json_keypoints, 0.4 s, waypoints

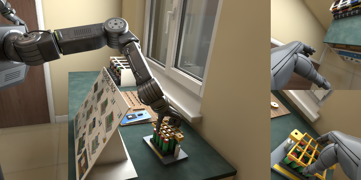R 150 -713 100, 2 0 -100, 67 -74 1, 72, tips 13 -1 105, 20 84 106, 5 83 105, -9 36 47, -18 35 43. L 446 227 348, 0 0 -100, -100 0 0, 81, tips 13 10 103, 18 -89 104, 3 -90 105, -11 -90 102, -24 -88 86. Base. Camera -478 -746 500, 90 24 -38, 28 -96 6
{"right": {"points": [147.3, -713.6, 220.4, 119.2, -679.4, 99.8, 180.9, -747.4, 101.1], "thumb": [13.2, -1.2, 105.1], "index": [20.3, 83.6, 105.9], "middle": [5.3, 82.9, 105.3], "ring": [-8.6, 35.7, 47.2], "little": [-18.3, 35.4, 42.9]}, "left": {"points": [446.6, 227.4, 467.9, 396.0, 227.4, 348.0, 496.6, 227.5, 347.8], "thumb": [12.6, 10.3, 103.3], "index": [17.8, -89.1, 104.2], "middle": [3.4, -89.6, 105.2], "ring": [-10.6, -90.1, 102.1], "little": [-23.7, -87.9, 85.7]}, "base": [0.0, 0.0, 0.000]}

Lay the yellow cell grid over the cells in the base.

{"right": {"points": [147.3, -713.6, 194.4, 123.8, -684.5, 73.9, 176.2, -742.3, 75.0], "thumb": [13.5, 22.9, 105.0], "index": [19.7, 72.5, 107.9], "middle": [5.2, 68.8, 105.1], "ring": [-8.9, 35.0, 47.8], "little": [-17.6, 34.5, 42.8]}, "left": {"points": [446.4, 227.7, 467.9, 395.9, 227.7, 348.0, 496.5, 227.7, 347.9]}, "base": [0.1, -0.1, 0.001]}
